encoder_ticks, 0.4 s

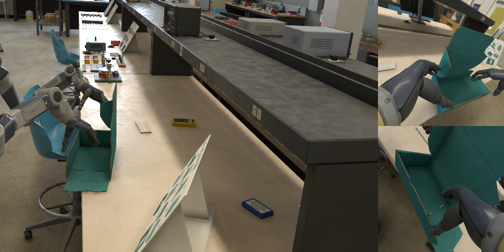R joints 75 71 -90 124 58 -69 29, 418 -209 982, -2 -1 -100, 94 35 -2, 96, tips 15 -12 123, 21 106 124, 4 106 125, -12 107 122, -28 104 102. L joints 20 33 -19 97 62 -85 24, 503 40 1051, -22 -78 -58, -96 27 0, 94, tips 15 8 124, 21 -101 126, 4 -101 126, -12 -101 121, -27 -102 104. Torso joints 607. Base. Camera 279 -1758 1623, 33 88 -33, 94 -33 7
2900,2861,1030,3460,2706,1266,2376,96,15,-12,123,21,106,124,4,106,125,-12,107,122,-28,104,102,2271,2418,1828,3151,2753,1081,2321,94,15,8,124,21,-101,126,4,-101,126,-12,-101,121,-27,-102,104,607,0,0,2048

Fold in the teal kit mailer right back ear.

3036,2864,1048,3302,3020,1346,1841,96,15,-12,123,21,105,124,4,105,126,-12,106,122,-29,105,103,2256,2444,1723,3260,2604,1003,2373,94,15,8,124,21,-101,126,4,-102,125,-12,-101,121,-27,-101,104,607,0,0,2048
